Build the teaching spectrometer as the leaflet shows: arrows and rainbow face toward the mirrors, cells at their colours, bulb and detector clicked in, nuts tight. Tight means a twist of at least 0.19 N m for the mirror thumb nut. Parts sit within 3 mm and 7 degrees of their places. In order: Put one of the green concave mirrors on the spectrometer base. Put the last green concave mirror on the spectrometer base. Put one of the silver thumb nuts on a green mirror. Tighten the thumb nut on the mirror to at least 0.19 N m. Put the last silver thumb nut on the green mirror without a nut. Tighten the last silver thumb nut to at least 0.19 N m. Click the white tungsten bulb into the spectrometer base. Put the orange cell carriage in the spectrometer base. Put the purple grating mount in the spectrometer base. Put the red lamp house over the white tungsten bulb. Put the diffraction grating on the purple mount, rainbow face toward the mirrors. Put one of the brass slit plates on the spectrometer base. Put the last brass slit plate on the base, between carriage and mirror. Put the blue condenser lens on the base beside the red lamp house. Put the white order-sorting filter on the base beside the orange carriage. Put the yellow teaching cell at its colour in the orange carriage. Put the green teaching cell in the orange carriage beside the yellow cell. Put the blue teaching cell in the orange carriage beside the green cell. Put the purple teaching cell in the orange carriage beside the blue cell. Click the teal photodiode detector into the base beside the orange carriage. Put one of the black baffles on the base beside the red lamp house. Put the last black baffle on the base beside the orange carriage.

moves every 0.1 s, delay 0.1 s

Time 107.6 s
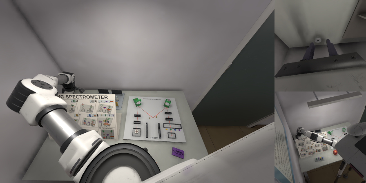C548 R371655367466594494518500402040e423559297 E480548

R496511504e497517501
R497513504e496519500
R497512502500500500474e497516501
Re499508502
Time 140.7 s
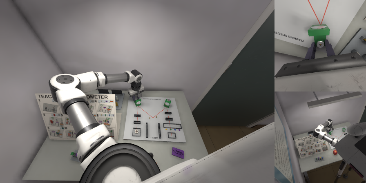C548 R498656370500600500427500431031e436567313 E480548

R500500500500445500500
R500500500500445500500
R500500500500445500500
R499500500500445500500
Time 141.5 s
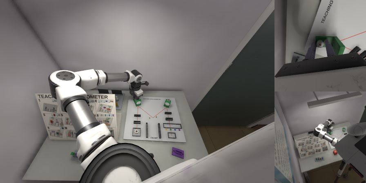C548 R498656370500600501574501433031e437563314 E480548

R500499500500445500500
R500500500500445500500
R500501500500445500500
R500500500500445500500
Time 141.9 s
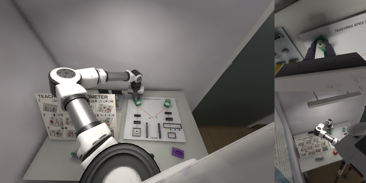C548 R498656370500600500600500510031e438561314 E480548

R500499500500445500500
R500500500500446500500
R500500500501446500500
R500500500501445500500
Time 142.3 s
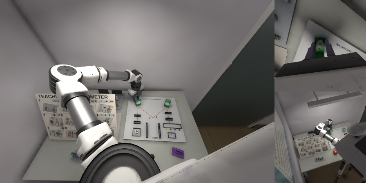C548 R498656370500600501561500579031e440557315 E480548

R500500500500445500500
R500500500500449500483
R500500500500468500500
R500500499500488500500
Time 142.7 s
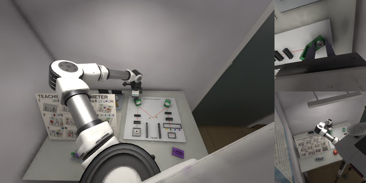C548 R498656370500600501497499600031e441554315 E480548

hold
hold
hold
R500500500500504500500
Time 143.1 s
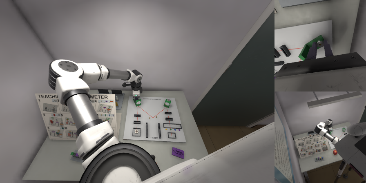C548 R498656370500600501495499600024e441554315 E480548

R500500500500523500500
R500500500499544500500
R500500500499553500500
R500500500500554500500
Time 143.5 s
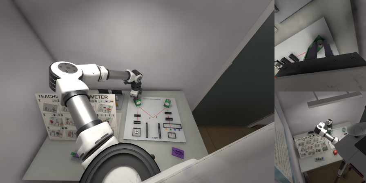C548 R498656370500600500547500588024e440557315 E480548

R500500500500555500500
R500500500500555500500
R500500500500555500500
R500500500500555500500
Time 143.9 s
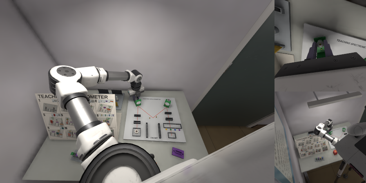C548 R498656370500600501597500525024e438560314 E480548

R500500500500555500500
R500500500500555500500
R500500500500555500500
R501500500500555500500
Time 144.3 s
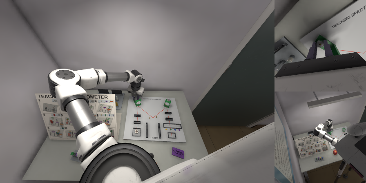C548 R498656370500600501584500446024e437563314 E480548

R501500500500555500500
R501500500500555501500
R501500500500555501500
R501500500500555500500
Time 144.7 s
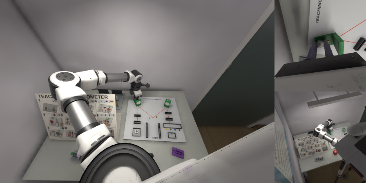C548 R498656370499600501518501402024e436565314 E480548

R500500500499555500500
R500500500499556500500
R500500500500556500500
R500500500500493500500
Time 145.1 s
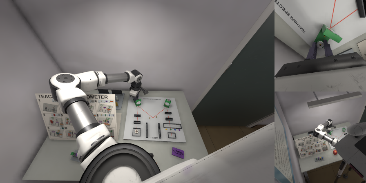C548 R498656370500600500440500420025e435567313 E480548

hold
hold
hold
hold
R500500500500505500500
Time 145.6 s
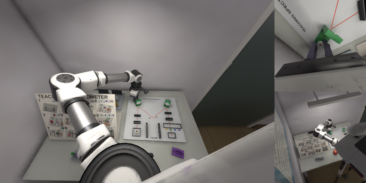C548 R498656370500600500463500407023e436566314 E480548

R500500500500511500500
R500500500500515500500
R500500500500498500500
hold
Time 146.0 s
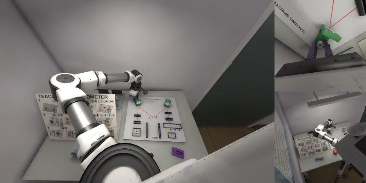C548 R498656370500600500452500412024e436566314 E480548

hold
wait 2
R500500500500500500511
hold
hold
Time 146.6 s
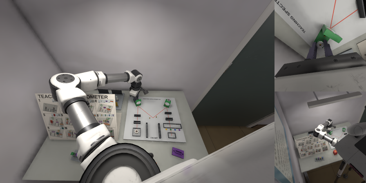C548 R498656370500600500458500409026e436566314 E480548

hold
R500499500
R499491500
R497482500500499500500
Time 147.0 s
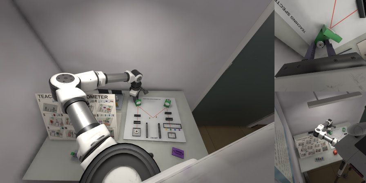C548 R498654370500600500458500409034e436566313 E480548

R489479501500492500500
R479481501500485500500
R465483501500476500500
R454485501500468500500
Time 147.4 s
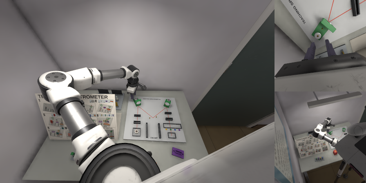C548 R489646370500600500479500402034e431560307 E480548

R448487502500464500500
R447489502500464500500
R453494502500468500500
R462499502500475500500
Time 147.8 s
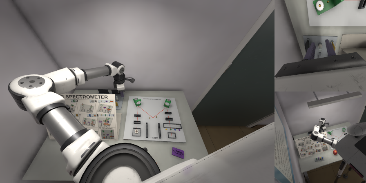C548 R467641371500600500531500405034e424556297 E480548

R475506501500485500500
R486510500500493500500
R494508501
R498504501
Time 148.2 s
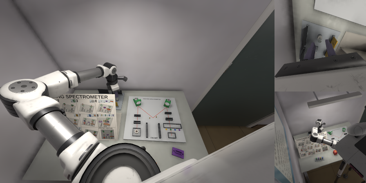C548 R460644371500600500544500410034e422558294 E480548

R500502500500500500500
hold
hold
R500508500
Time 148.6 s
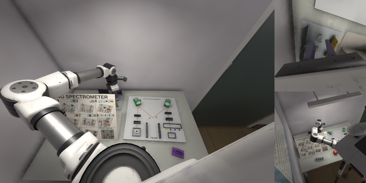C548 R459645371500600500545500410034e422558295 E480548

R501516500
R501521500
R501521500
R500520500
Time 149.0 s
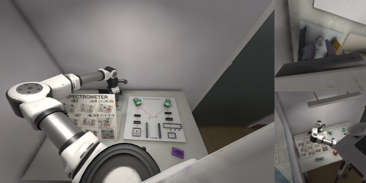C548 R460653371500600500544500410034e422562296 E480548

R500516500
R500509500
hold
hold
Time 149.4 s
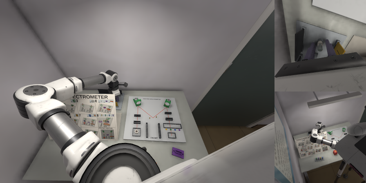C548 R460657371500600500544500410034e422565297 E480548

R500500500500500500474
hold
hold
hold
hold
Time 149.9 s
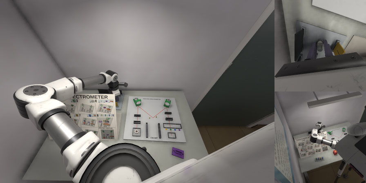C548 R460657371500600500544500410017e422565297 E480548

hold
R500498500
R500492500
R501484500
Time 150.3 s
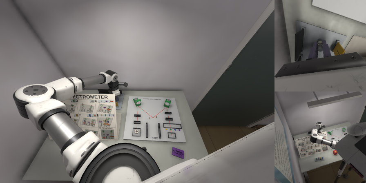C548 R460656371500600500544500410017e422564297 E480548

R507477502
R516472504500499500500
R527469505499498500500
R534469507500498500500
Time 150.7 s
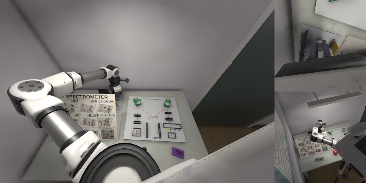C548 R466644373500600500546500411017e424558298 E480548

R528480506
R518492504500499500500
R508499502
hold
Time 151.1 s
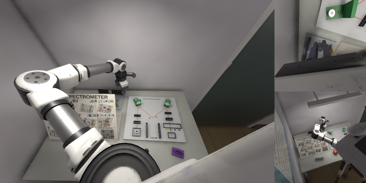C548 R475639375500600500547500412017e428555302 E480548

hold
hold
B494500500
B483500500
B470500500
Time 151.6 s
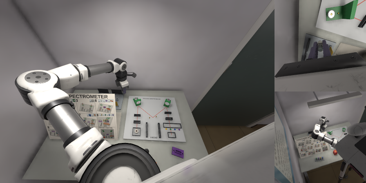C548 R475640374500600500547500412017e428555301 E480548

B459500500
B450500500
B443500500
B438500500
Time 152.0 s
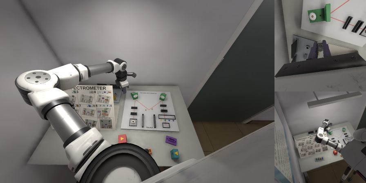C548 R475639375500600500547500412017e428555302 E480548

B435500500
B435500501
B438501501
B443501500
